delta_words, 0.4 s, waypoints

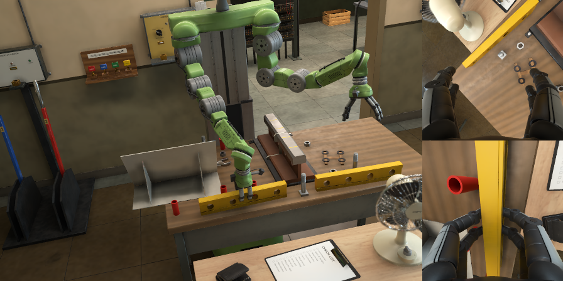R 18 1042 1378, -5 97 25, 19 25 -95, 20, tips 19 -17 146, 18 18 146, -18 18 146, -18 -18 146. L 578 830 1572, 4 97 -25, -81 18 55, 126, tips 18 74 147, 18 -74 147, -18 -74 147, -18 74 147. Base. Camera 1099, -6 48 87, 99 12 0

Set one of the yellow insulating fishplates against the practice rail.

R right 4 up 37 away 5 tipnear 1 ccw 1 tipright 1 close 15t500533482i500457473m500457472r500543473 L right 0 tipaway 0 B500500500
